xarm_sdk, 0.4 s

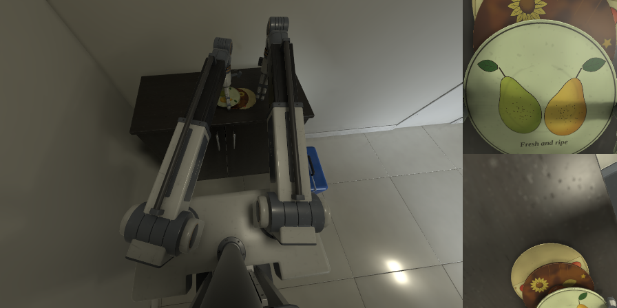R 645 -241 97, -1 1 -100, -91 41 1, 126, tips 0 -92 134, 12 91 136, -12 91 135. L 668 -49 33, 0 0 -100, -99 -11 0, 126, tips 0 84 140, 12 -83 142, -12 -82 141. Camera 24 -8 635, 44 -5 -90, -11 -99 0
right.set_servo_cartesian([644.6, -241.3, 97.2, 179.5, 0.3, -114.4])
right.set_gripper_position(850)
right.move_thumb(0.0, -91.9, 134.2)
right.move_index(11.5, 91.1, 135.6)
right.move_middle(-11.5, 91.3, 135.1)
left.set_servo_cartesian([668.3, -49.3, 32.8, -179.9, 0.0, -83.5])
left.set_gripper_position(850)
left.move_thumb(0.0, 84.3, 140.0)
left.move_index(11.5, -82.9, 141.9)
left.move_middle(-11.5, -82.3, 141.4)

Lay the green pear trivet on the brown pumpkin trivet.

right.set_servo_cartesian([644.6, -241.1, 97.3, 179.5, 0.3, -114.4])
right.move_thumb(0.0, -92.1, 134.0)
right.move_index(11.5, 91.2, 135.6)
right.move_middle(-11.5, 92.2, 134.7)
left.set_servo_cartesian([671.9, -64.1, 21.3, -179.5, -0.1, -86.5])
left.move_thumb(0.0, 77.5, 143.8)
left.move_index(11.5, -74.8, 145.2)
left.move_middle(-11.5, -79.7, 142.7)
